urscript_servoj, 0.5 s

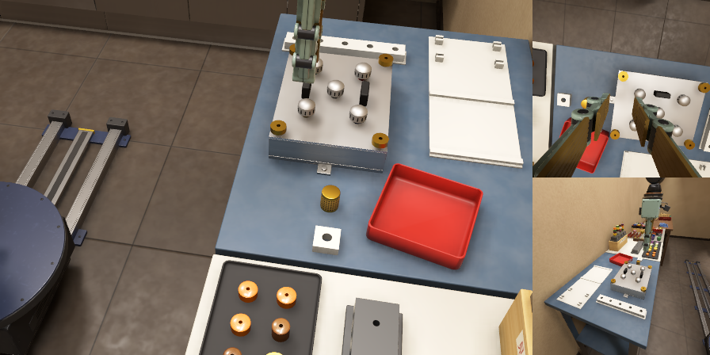R joints 3 44 94 -1 42 -2, 855 -44 211, -1 -1 -100, 0 100 -1, 42. Torso joints 227. Camera 916 -806 782, -10 66 -74, 99 17 1
servoj([0.0474, 0.7627, 1.6487, -0.0228, 0.7375, -0.0274])
rq_move(194)
set_torso([0.227])

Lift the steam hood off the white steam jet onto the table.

servoj([-0.0650, 0.8295, 1.5573, -0.0033, 0.7541, 0.0692])
